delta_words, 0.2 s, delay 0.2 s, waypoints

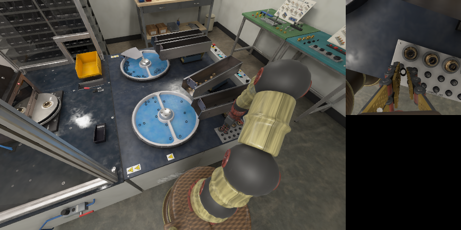R 371 846 475, -2 100 -1, 77 2 64, 13. Base. Camera 900, 0 81 58, 100 0 0

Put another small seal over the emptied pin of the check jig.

R right 95 down 6 away 30 cw 3 tipright 1 close 1 B499500500
